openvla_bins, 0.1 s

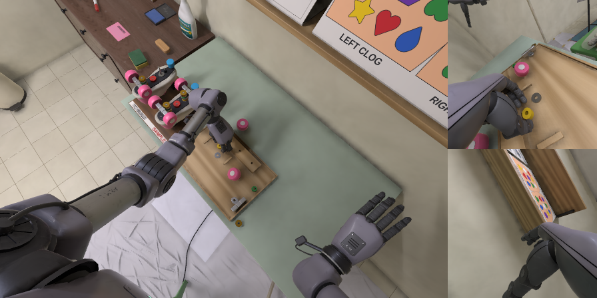R 369 165 547, 82 -18 54, 18 -82 -54, 96, tips 15 -12 123, 26 105 124, 5 106 125, -16 106 122, -40 102 103. L -16 -18 904, 0 36 93, -67 -69 27, 34, tips 15 -22 124, 23 -72 125, 5 -71 125, -11 -40 67, -27 -38 60. Base. Head 33 69. Camera 869, 0 -36 -93

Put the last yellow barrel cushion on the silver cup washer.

128 128 128 128 128 128 255 128 128 128 128 128 128 128 128 128 128 128 128 128 128 128 128 129 130 128 128 128 90 128 128 128 128 128 128 128 128 128 128 128 128 128 128 128 128 128 128 128 128
